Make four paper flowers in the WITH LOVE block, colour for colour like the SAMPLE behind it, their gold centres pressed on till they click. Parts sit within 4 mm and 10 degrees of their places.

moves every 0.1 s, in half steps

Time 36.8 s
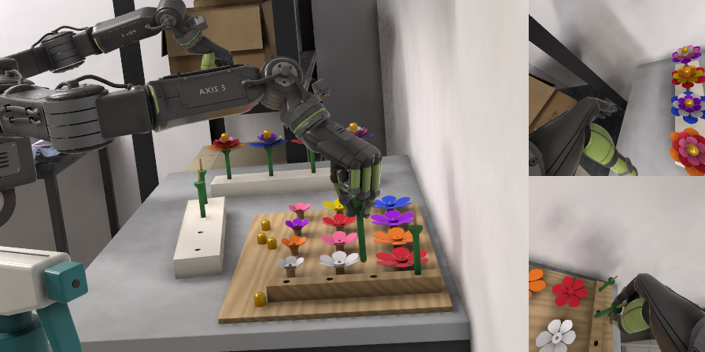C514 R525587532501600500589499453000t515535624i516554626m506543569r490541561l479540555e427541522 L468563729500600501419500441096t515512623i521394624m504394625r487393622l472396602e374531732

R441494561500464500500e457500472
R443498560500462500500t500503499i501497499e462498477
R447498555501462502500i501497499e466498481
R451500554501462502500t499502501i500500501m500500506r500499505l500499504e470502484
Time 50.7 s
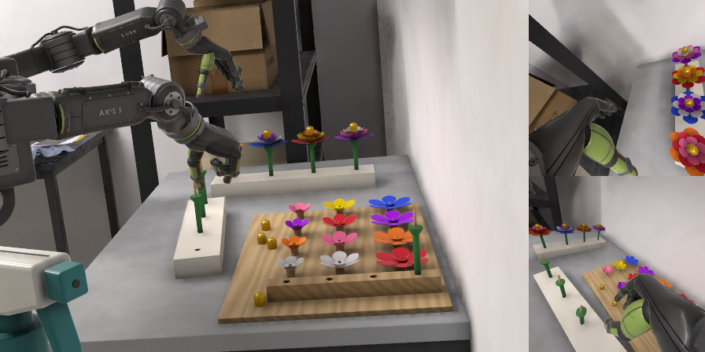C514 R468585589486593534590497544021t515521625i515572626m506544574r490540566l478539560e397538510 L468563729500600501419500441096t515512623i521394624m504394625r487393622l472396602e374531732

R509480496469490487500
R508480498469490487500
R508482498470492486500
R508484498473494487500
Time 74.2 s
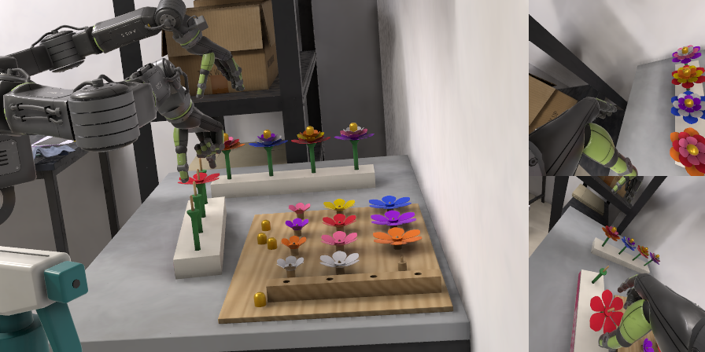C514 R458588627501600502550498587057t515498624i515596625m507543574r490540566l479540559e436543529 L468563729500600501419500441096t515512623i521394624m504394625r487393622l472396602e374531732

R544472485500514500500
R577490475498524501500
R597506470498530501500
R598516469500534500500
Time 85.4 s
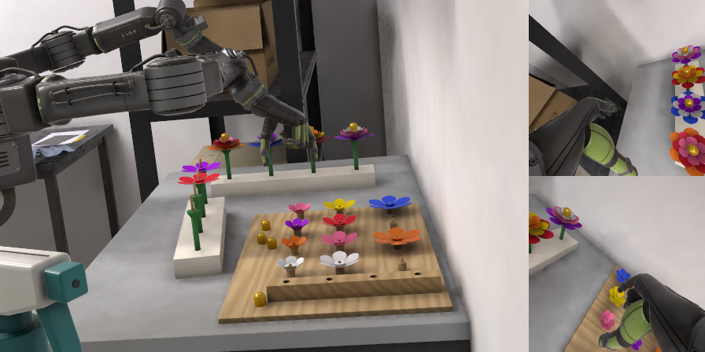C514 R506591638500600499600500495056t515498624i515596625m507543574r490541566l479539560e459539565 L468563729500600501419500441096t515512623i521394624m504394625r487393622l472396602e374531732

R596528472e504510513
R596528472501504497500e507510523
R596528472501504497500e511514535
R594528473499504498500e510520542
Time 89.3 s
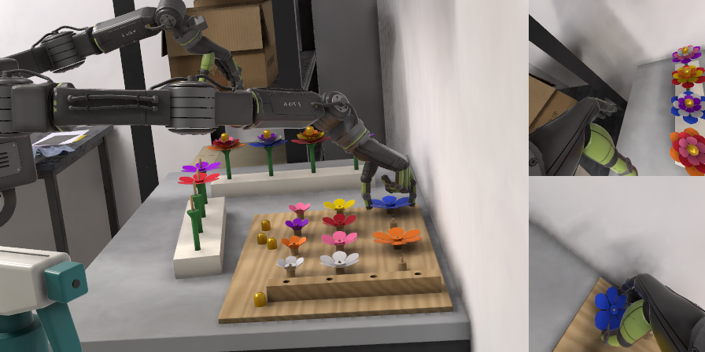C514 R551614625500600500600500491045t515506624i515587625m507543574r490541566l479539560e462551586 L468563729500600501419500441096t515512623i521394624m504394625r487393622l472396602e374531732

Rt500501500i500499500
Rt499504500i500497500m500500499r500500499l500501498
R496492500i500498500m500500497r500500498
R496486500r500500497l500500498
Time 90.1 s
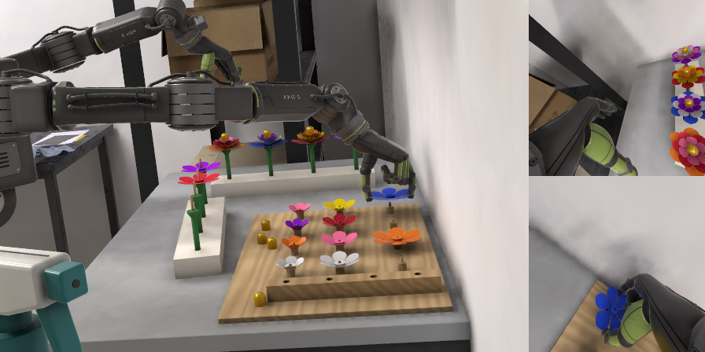C514 R551609625500600500600500491044t515507624i515587625m507543571r490540563l478540557e462549584 L468563729500600501419500441096t515512623i521394624m504394625r487393622l472396602e374531732

R464458491500508500500
R435464481500512500500
R413468474500518500500e486474418
R405470471501522502500e483476426
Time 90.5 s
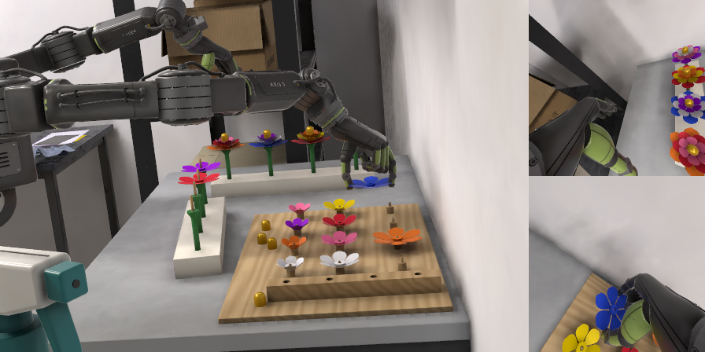C514 R539602621501600500598499482043t515507624i515587625m507543571r490540563l478540557e460544569 L468562729500600500419500441096t515512623i521394624m504394625r487393622l472396602e374531732

R402470473501524502500e480480438
R402470473501526502500
R401470471499528503500
R403468470499530503500
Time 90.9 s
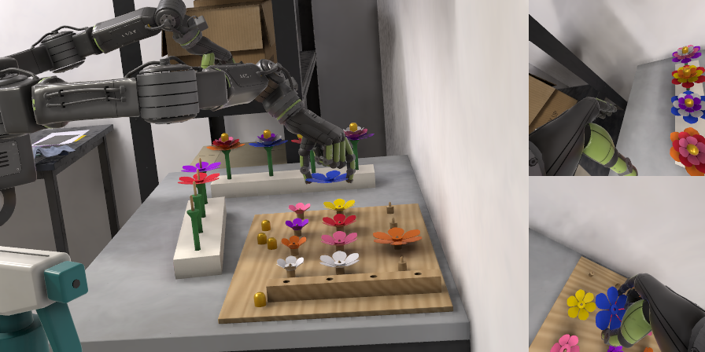C514 R518595615501600500593499464043t515507624i515587625m507543571r490540563l478540557e456540556 L468563729500600501419500441096t515512623i521394624m504394625r487393622l472396602e374531732

R403470470501530502500
R403470472501530502500
R402472473499532503500e487488479
R402470473499532503500
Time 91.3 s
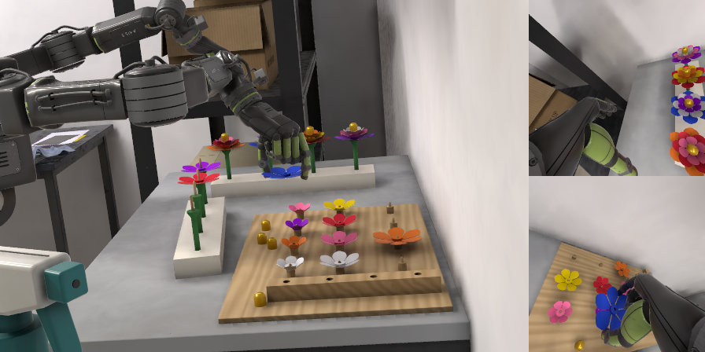C514 R497589608501600501582499443043t515507624i515587625m507543571r490540563l478540557e452539549 L468563729500600501419500441096t515512623i521394624m504394625r487393622l472396602e374531732

R408470472499528503500
R419474476499524503500t501503500
R426478481499522503500e494478492
R426480481499522503500e490452489
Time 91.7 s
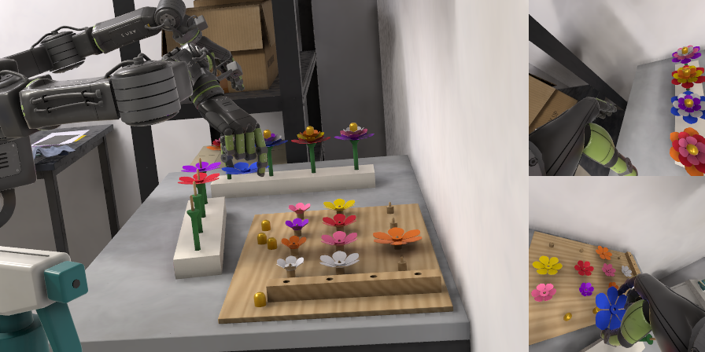C514 R480584602501600500570500429043t515507624i515587625m507543571r490540563l478540557e449537545 L468562728500600501419500441096t515512623i521394624m504394625r487393622l472396602e374531732

R420480479499522503500e486436494
R415482478499522503500e483442488
R409488474499522503500e482450491
R411494473499520503500e483458493
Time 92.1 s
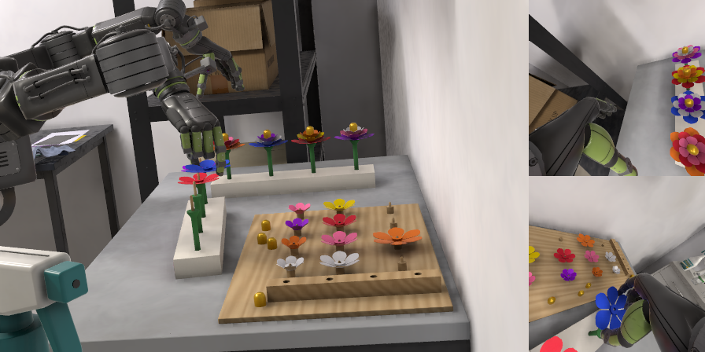C514 R462581597501600500558500419043t516507624i515587625m507543571r490540563l478540557e446525543 L468563729500600501419500441096t515512623i521394624m504394625r487393622l472396602e374531732

R427496478499514503500e487472493
R448498486499510503500e492482497
Re497490499
R491498500
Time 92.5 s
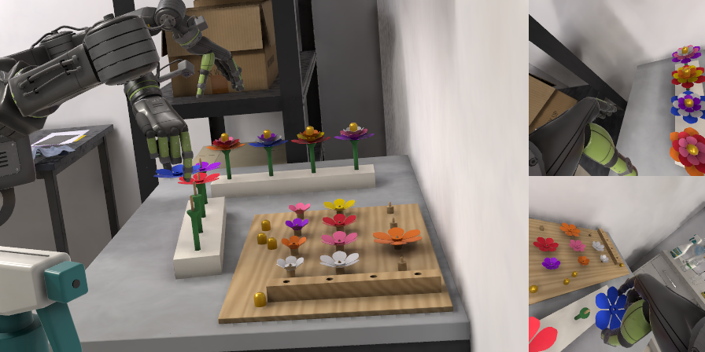C514 R451581593501600500551500414043t516507624i515587625m507543571r490540563l478540557e444521542 L468563729500600501419500441096t515512623i521394624m504394625r487393622l472396602e374531732

hold
hold
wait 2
R498498501
R499498503
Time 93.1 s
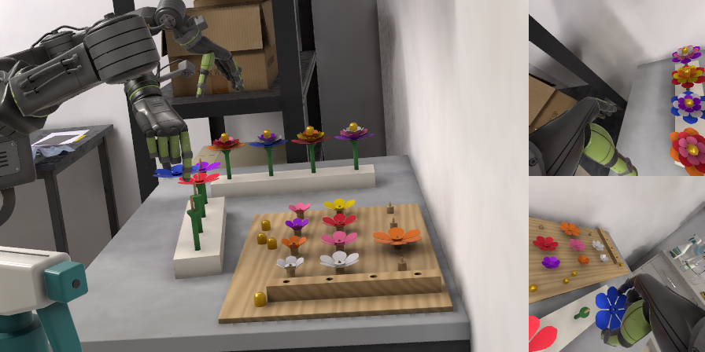C514 R451581593500600500551500414043t516507624i515587625m507543571r490540563l478540557e444521542 L468563729500600501419500441096t515512623i521394624m504394625r487393622l472396602e374531732

hold
hold
hold
R509502518
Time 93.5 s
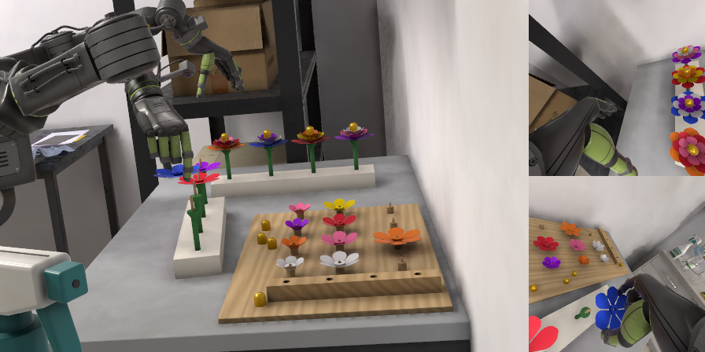C514 R452581594500600500551500414043t516507624i515587625m507543571r490540563l478540557e444520542 L468563729500600501419500441096t515512623i521394624m504394625r487393622l472396602e374531732

R522508536499500498500
R526512538
R522514531
R511514517
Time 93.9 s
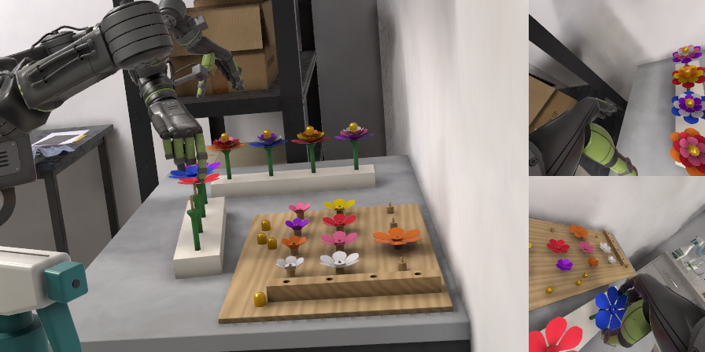C514 R457584601500600499551499414043t516507624i515587625m507543571r490540563l478540557e448517551 L468563729500600500419500441096t515512623i521394624m504394625r487393622l472396602e374531732

R500512504
R497512499499498498500
R497514499
R496518502
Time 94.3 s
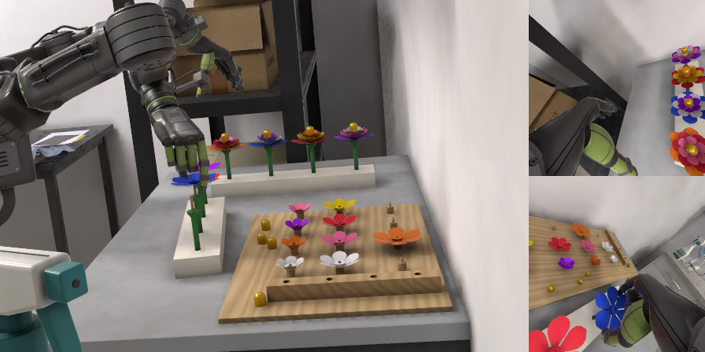C514 R457588601501600498552498415043t516507624i515587625m507543571r490540563l478540557e449517553 L468562728500600501419500441096t515512623i521394624m504394625r487393622l472396602e374531732

R496520502
R496522502e506504508
R497520499e504502509
R497512499
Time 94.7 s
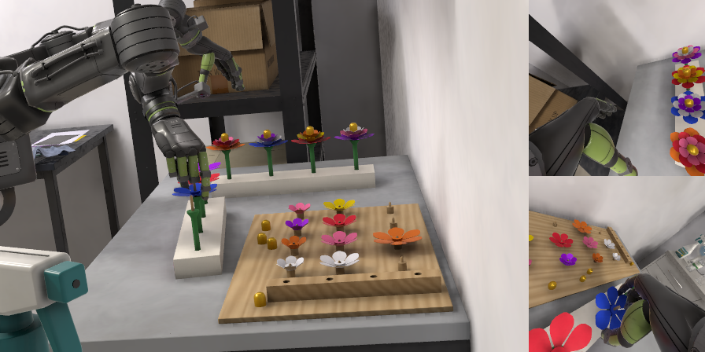C514 R457593601501600498552498415043t516507624i515587625m507543571r490540563l478540557e450518554 L468563729500600501419500441096t515512623i521394624m504394625r487393622l472396602e374531732

hold
Rt499503500
hold
Rt499502500i500498500
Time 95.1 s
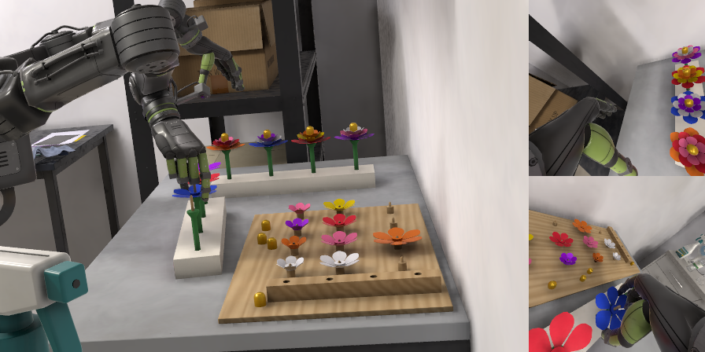C514 R457593601501600499552498415043t515507624i515587625m507543571r490540563l478540557e451518554 L468563729500600501419500441096t515512623i521394624m504394625r487393622l472396602e374531732

R498496501t500501500i500499500
R498494501t501499500i500501500
R498492501t501497500i500503500
R496490500t501495500i500505500
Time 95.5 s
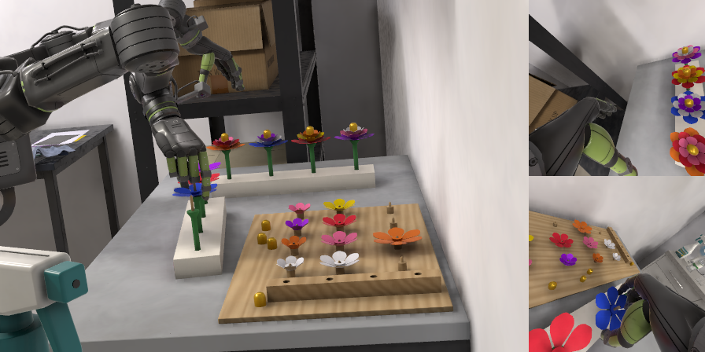C514 R457592602501600499552498415047t516505624i515589625m507543571r490540563l478540557e450518554 L468563729500600501419500441096t515512623i521394624m504394625r487393622l472396602e374531732

R496482500t500491500i500509500m500500502r500500501l500500501
R499474498t499494500i500506500m500500503r500500502l500500502
R513466496500498500500
R532466488500494500500r500500502
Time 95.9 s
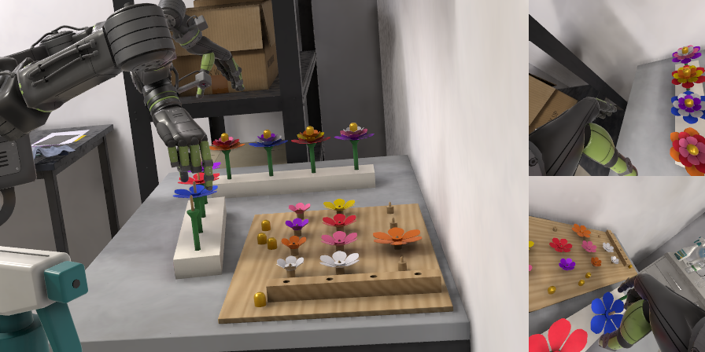C514 R460586601501600499553499415057t515498624i515596625m507543573r490540565l478540559e449518552 L468563729500600501419500441096t515512623i521394624m504394625r487393622l472396602e374531732

R564478479500486500500m500500501l501500501
R590494471500476500500
R601504465500470500500e481558449
R603508464499468498500e483568453
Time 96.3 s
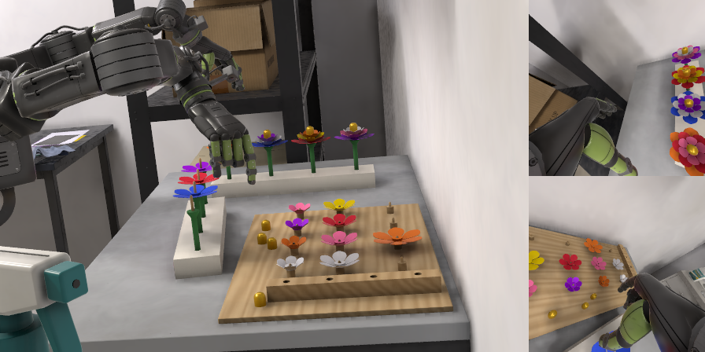C514 R479586595499600499568500426057t515498624i515596625m507543574r490540566l479539559e445526541 L468563728500600501419500441096t515512623i521394624m504394625r487393622l472396602e374531732

R602516463499466498500e483562462
R600524463499464498500e483546470
R601528465500464496500e487538479
R601526465500464496500
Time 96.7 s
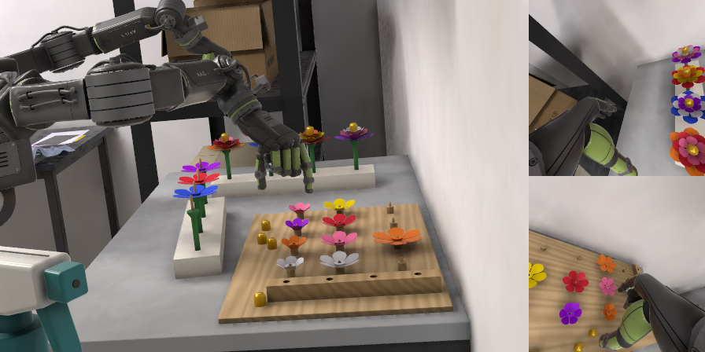C514 R502591587499600499584500446057t515498624i515596625m507543574r490540566l479539559e442536535 L468563729500600501419500441096t515512623i521394624m504394625r487393622l472396602e374531732

R600526463499464498500
R599528466501462497500
R600528468501464497500
R600526468501466497500
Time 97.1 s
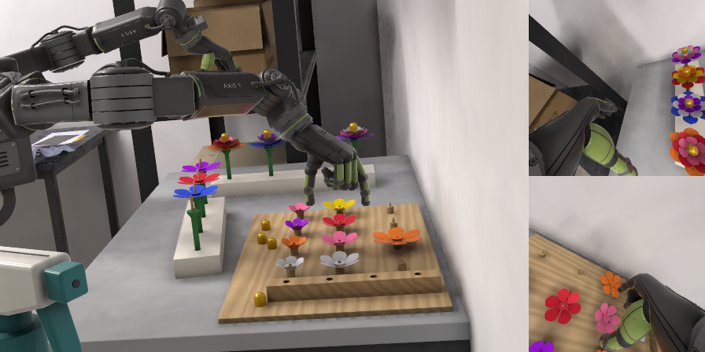C514 R524598580499600499596501471057t515498624i515596625m507543574r490540566l479539559e442538536 L468562729500600501419500441096t515512623i521394624m504394625r487393622l472396602e374531732

R599526471501470497500
R595526471501474497500
R578518477501480497500
R555512484501486497500
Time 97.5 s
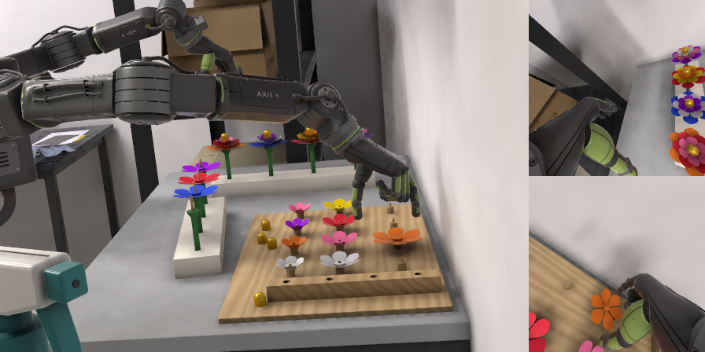C514 R543603574499600500599501487057t515498624i515596625m507543574r490540566l479539559e449538545 L468563729500600501419500441096t515512623i521394624m504394625r487393622l472396602e374531732

R528504493
hold
hold
hold
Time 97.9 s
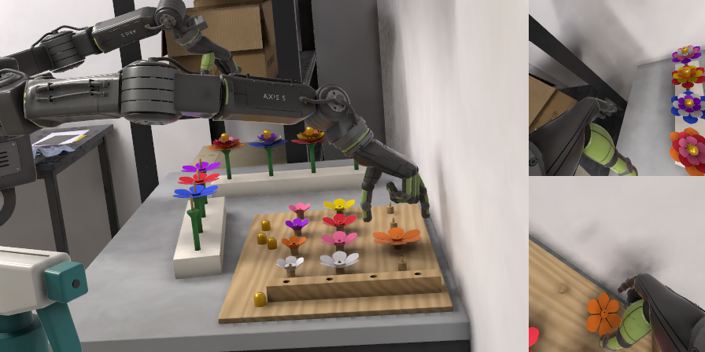C514 R546604573500600500599500489057t515498624i515596625m507543574r490540566l479539559e451539548 L468562729500600501419500441096t515512623i521394624m504394625r487393622l472396602e374531732

R496514502499498498500
R497532499
R497536499
R496530502
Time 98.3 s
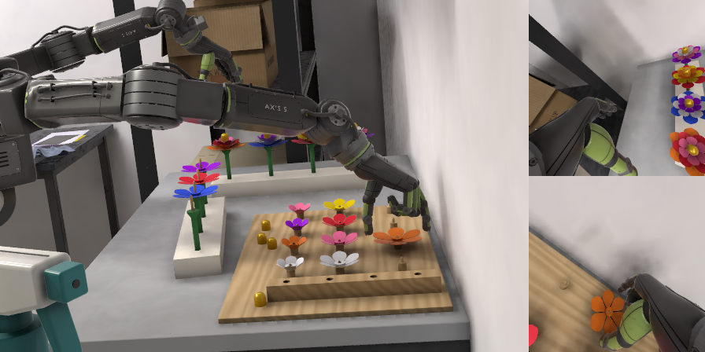C514 R546611573500600500600500490057t515498624i515596625m507543574r490540566l479539559e452541548 L468563729500600501419500441096t515512623i521394624m504394625r487393622l472396602e374531732

R496524502
R496516502
R496506500
hold
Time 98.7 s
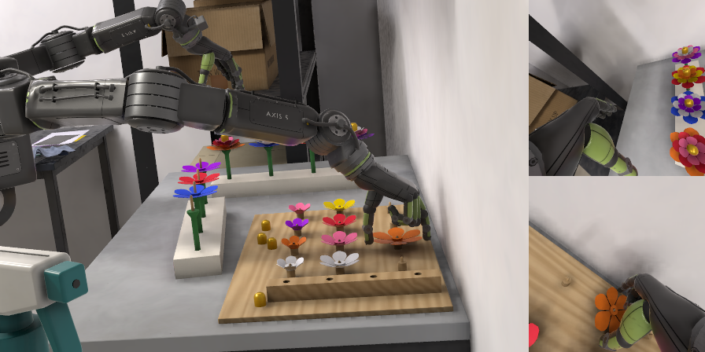C514 R546614573500600500600500490057t515498624i515596625m507543574r490540566l479539559e452542549 L468563729500600501419500441096t515512623i521394624m504394625r487393622l472396602e374531732

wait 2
Rt500507500i500494500
hold
Rt500507500i500494500
Rt500506500i500494500
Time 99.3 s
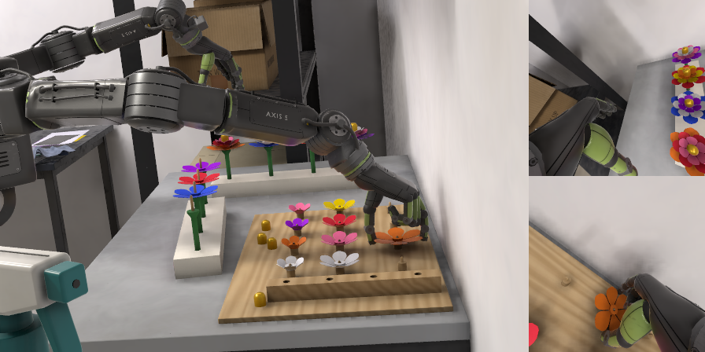C514 R546614573500600500600500490047t515504624i515590625m507543574r490540566l479539559e452542549 L468563729500600501419500441096t515512623i521394624m504394625r487393622l472396602e374531732

Rt500506500i500494500
Rt500501500i500499500
Rt500504500i500497500m500500499r500500499l500500499
Rm500500498r500500498
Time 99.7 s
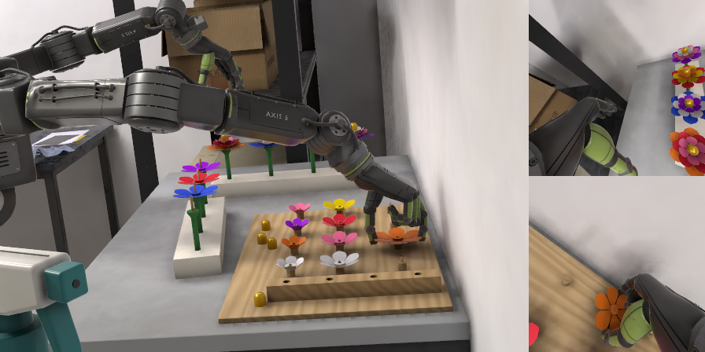C514 R546614573500600500600500490044t515506624i515587625m507543574r490540565l479539559e452542549 L468563729500600501419500441096t515512623i521394624m504394625r487393622l472396602e374531732

R498492501m500500497l500500498
R498486501r500500498
R496478502
R496474500m500500499
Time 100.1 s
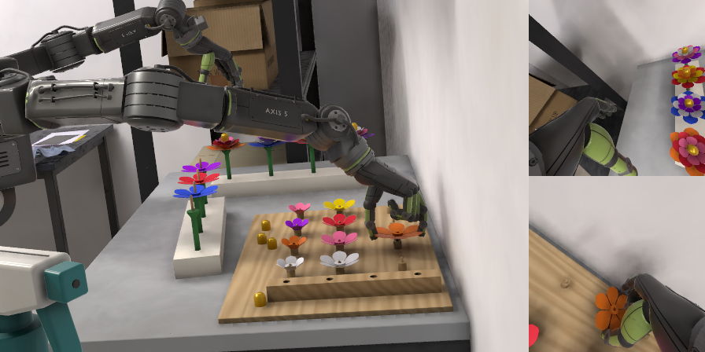C514 R546612573500600500600500490043t515506624i515587625m507543571r490540563l478540557e452541549 L468563729500600501419500441096t515512623i521394624m504394625r487393622l472396602e374531732

R489466501500498500500
R480458501500494500500
R456456502500486500500
R426460504500476500500
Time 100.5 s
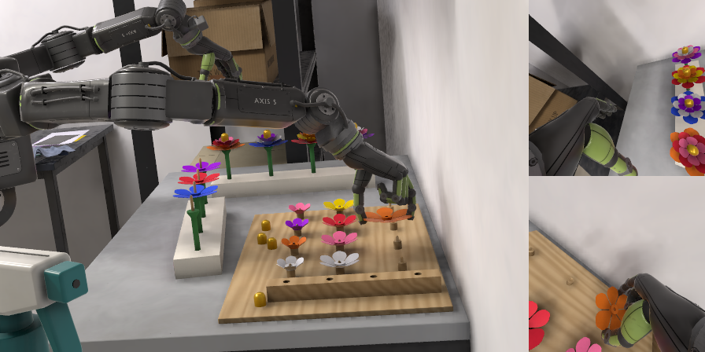C514 R539604573500600500600500498043t515507624i515587625m507543570r490540563l478539557e448540542 L468563729500600500419500441096t515512623i521394624m504394625r487393622l472396602e374531732

R411466504500470500500
R411470506501466502500
R416472506501464502500
R420474506501462502500
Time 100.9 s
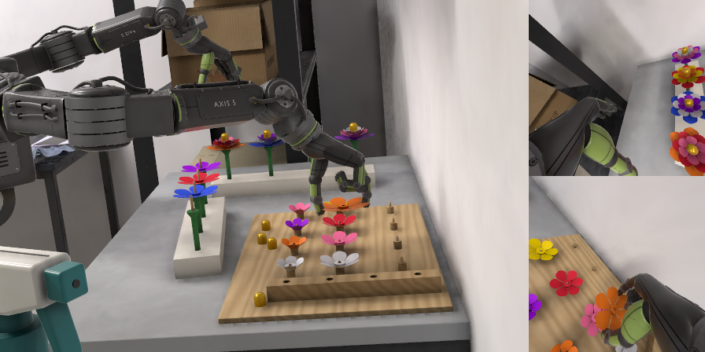C514 R521597574501600500597499523043t515507624i515587625m507543570r490540563l478539557e434543527 L468562729500600501419500441096t515512623i521394624m504394625r487393622l472396602e374531732

R422476505501462502500
R425474506501464502500
R427474505499464503500e456528475
R427476505499462503500
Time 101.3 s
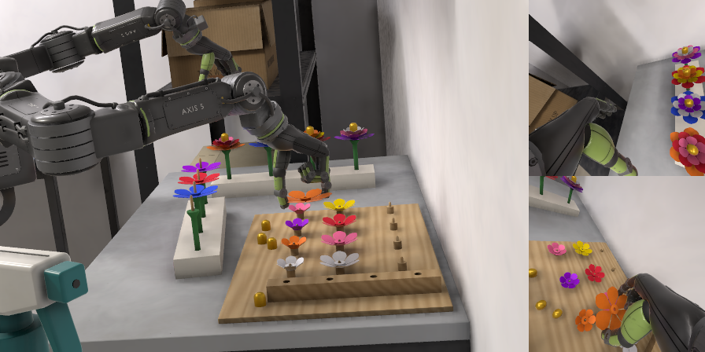C514 R505592575501600500587500549043t515507624i515587625m507543570r490540563l478539557e423548520 L468562729500600501419500441096t515512623i521394624m504394625r487393622l472396602e374531732

R425476506501462502500
R424476504501464502500
R424474504501464502500
R420474506501462502500
